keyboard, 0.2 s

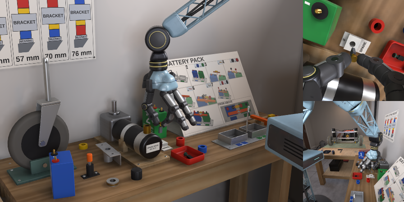R 32 431 1232, 4 100 -3, 82 -5 -56, 8, tips 0 -16 176, 30 111 168, 0 15 178, -30 113 166. Camera 1286, 0 28 96, 100 -1 0

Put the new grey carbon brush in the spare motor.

> r47 s3 x8 index 0 -2 1 ring 0 -5 3
